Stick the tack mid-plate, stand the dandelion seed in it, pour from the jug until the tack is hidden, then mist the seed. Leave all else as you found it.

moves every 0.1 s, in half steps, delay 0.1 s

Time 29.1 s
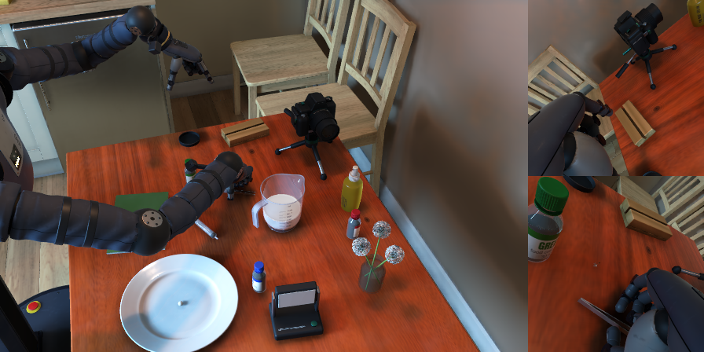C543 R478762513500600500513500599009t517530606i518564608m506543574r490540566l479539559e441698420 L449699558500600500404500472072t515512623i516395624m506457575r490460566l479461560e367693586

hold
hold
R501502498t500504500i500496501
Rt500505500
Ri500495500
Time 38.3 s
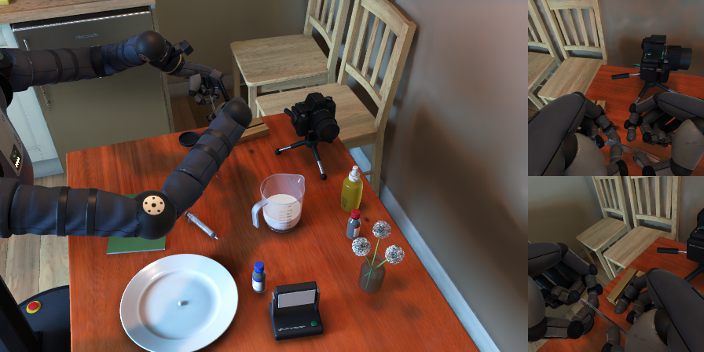C543 R469705529435561546565513575006t517531607i518562608m506543574r490541565l479539559e446684419 L466699532530589466439491421000t517463606i519449608m507456569r490459562l479460555e383692577

Rl500500501
hold
Rr500499500
hold
R501498498
R505494496
R514486490
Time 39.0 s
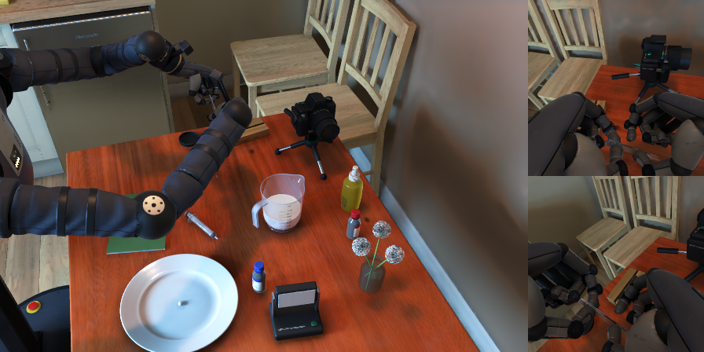C543 R469705529435561546565513575005t517532606i518562608m506543574r490540566l478539560e446684419 L466699532530589466439491421000t517463606i519449608m507456569r490459562l479460555e383692577

R525476481
R530472477
R526474479
R517482485
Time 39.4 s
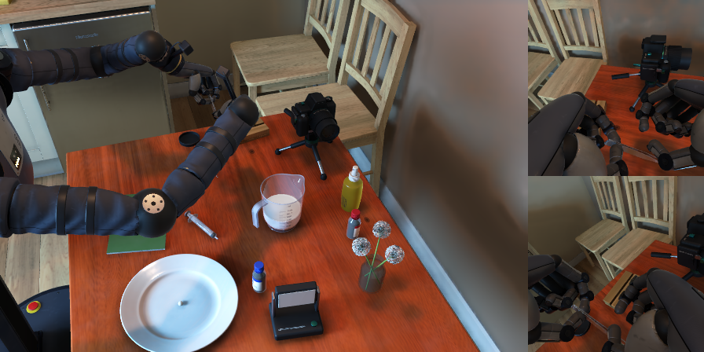C543 R473700526435561546565513575005t517532606i518562608m506543574r490540566l478539560e447682418 L466699532530589466439491421000t517463606i519449608m507456569r490459562l479460555e383692577

R509490494
hold
hold
hold
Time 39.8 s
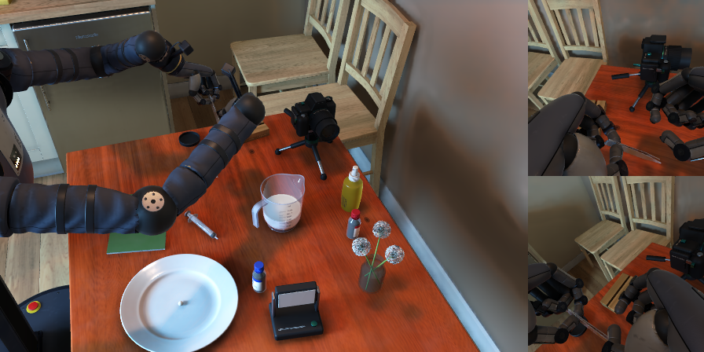C543 R476698524435561546565513575005t517532606i518562608m506543574r490540566l478539560e447680418 L466699532530589466439491421000t517463606i519449608m507456569r490459562l479460555e383692577

R497496479496500495500 L499504497504506501500
R494492455492502490500 L501508496511514502500
R494488426488502485500 L502514494516520501500
R495484405485500483500e501472406 L501518491521526502500
